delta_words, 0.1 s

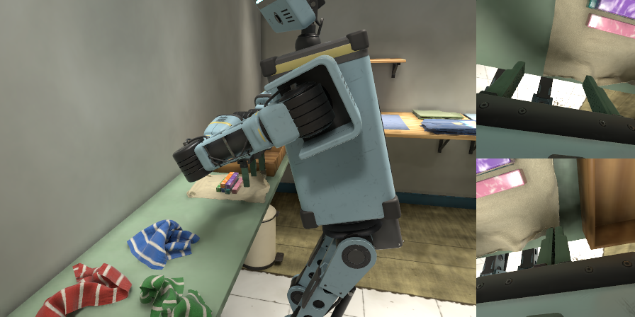R 85 488 1316, 8 100 -3, 28 1 96, 2. L 29 461 1131, 8 100 -2, 29 0 96, 92. Base. Camera 548, -1 32 95, 100 3 0

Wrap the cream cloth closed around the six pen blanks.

R right 0 open 1 L right 2 near 1 tipaway 0 close 40 B500500500
